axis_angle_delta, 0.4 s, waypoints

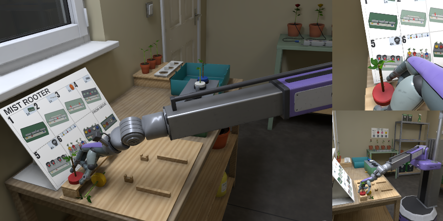R 888 468 64, 31 58 -76, 88 -48 0, 33, tips 15 12 122, 16 83 123, 6 36 87, -8 31 78, -18 32 70. Camera 338 1007 616, 37 -82 -44, -92 -39 -5

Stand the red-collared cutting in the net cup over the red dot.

position: 0.1 0.3 -0.5; thumb: 0.0 0.0 -0.1; index: 0.0 0.0 0.0; middle: 0.0 0.0 0.0; ring: 0.0 0.0 0.0; little: 0.0 0.0 0.0
